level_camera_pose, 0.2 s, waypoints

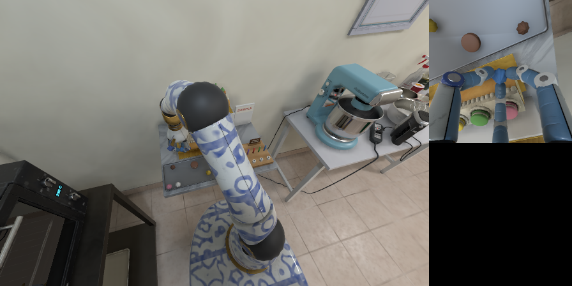R -159 624 471, 1 100 -1, -78 1 62, 20, tips 0 -19 146, 15 9 145, -14 8 145. Base. Head -14 51. Camera 723, 0 78 63, 100 0 0
R460656368501600499422501562020t500500500i500500500m500500500 B500500500 E500500

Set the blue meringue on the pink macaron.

R460652370501600499413501549005t500501499i498499499m503498499 E501500
